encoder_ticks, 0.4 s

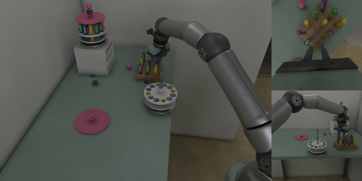R joints 48 49 -14 58 15 64 -20, 450 -572 99, 13 -12 -98, -67 -74 0, 28. Torso joints 464. Base. Camera 378 486 767, 13 -77 -62, -99 -16 -2
2595,2609,1885,2711,2213,2777,1825,28,464,0,0,2048

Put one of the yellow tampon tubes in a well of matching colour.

2595,2610,1886,2717,2214,2769,1823,28,464,0,0,2048
